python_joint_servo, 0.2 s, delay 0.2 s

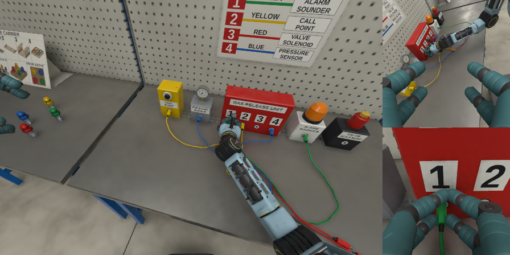R joints 14 6 -26 88 -42 -50 149, 638 -176 924, 90 -25 -36, -26 -96 0, 0, tips 19 -2 131, 19 7 132, -19 5 131, -19 -19 131. L joints 18 57 37 112 -50 107 -145, 340 308 1279, 18 -87 -46, -93 0 -36, 51, tips 19 33 131, 19 -33 131, -19 -33 131, -19 33 131. Torso joints 759. Base. Head 0 48. Camera 132 2 1457, 67 0 -74, 0 -100 0
right.servo_j([0.245, 0.105, -0.457, 1.542, -0.733, -0.874, 2.595])
right.gripper.move(0.000)
right.move_thumb(0.019, -0.002, 0.131)
right.move_index(0.019, 0.007, 0.132)
right.move_middle(-0.019, 0.005, 0.131)
right.move_ring(-0.019, -0.019, 0.131)
left.servo_j([0.314, 0.994, 0.641, 1.953, -0.875, 1.875, -2.531])
left.gripper.move(0.051)
left.move_thumb(0.019, 0.033, 0.131)
left.move_index(0.019, -0.033, 0.131)
left.move_middle(-0.019, -0.033, 0.131)
left.move_ring(-0.019, 0.033, 0.131)
torso.move(0.759)
base.move(0.000, 0.000, 0.000)
head.move(-0.001, 0.838)

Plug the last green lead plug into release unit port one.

right.servo_j([0.235, 0.116, -0.456, 1.589, -0.697, -0.898, 2.552])
right.gripper.move(0.048)
right.move_thumb(0.019, -0.032, 0.131)
right.move_index(0.019, 0.033, 0.131)
right.move_middle(-0.019, 0.038, 0.130)
right.move_ring(-0.019, -0.036, 0.131)
left.move_thumb(0.019, 0.034, 0.131)
left.move_index(0.019, -0.034, 0.131)
left.move_middle(-0.019, -0.034, 0.131)
left.move_ring(-0.019, 0.034, 0.131)
